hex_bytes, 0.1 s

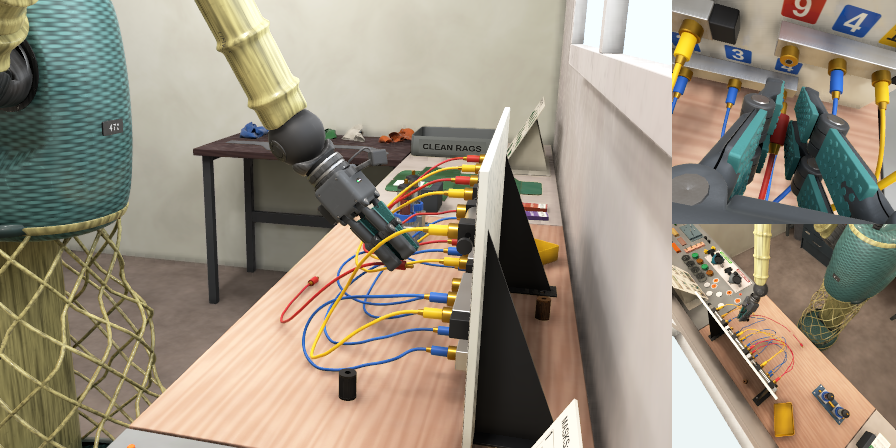R 95 317 986, 67 71 -23, -33 0 -94, 13. Camera 527, 0 27 96, 100 0 0

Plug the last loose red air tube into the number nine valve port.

8398058A78237F87D5FFB
